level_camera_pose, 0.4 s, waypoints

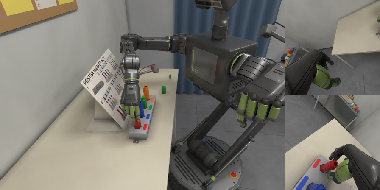R -66 493 628, 0 100 1, -8 1 -100, 32, tips 14 23 125, 24 71 126, 7 70 125, -10 40 66, -21 39 60. L 235 298 336, 0 100 1, 93 0 37, 27, tips 15 -17 125, 15 -75 125, 6 -44 74, -10 -41 66, -21 -39 59. Base. Camera 599, -4 53 85, 100 8 0
R483623407500600501492501400032t500500500i500500500m500500500r500500500l500500500 L559575334500600501593500537027t500500500i500500500m500500500r500500500l500500500 B500500500

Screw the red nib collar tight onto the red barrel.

R483623407500600500555500417032i500499500m499499500 Li500499500
